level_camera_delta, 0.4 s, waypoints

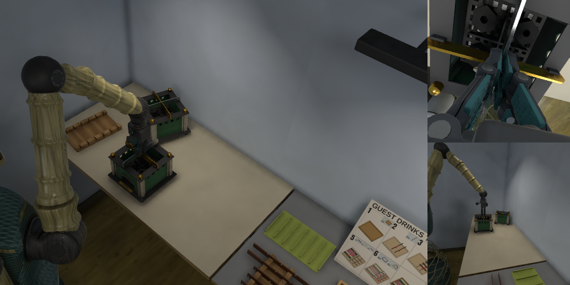R -204 1361 1245, 0 100 0, 76 0 -65, 4. Base. Camera 2332, 6 72 69, 100 -8 0

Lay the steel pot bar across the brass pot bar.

R500513500500500500496 B500500500
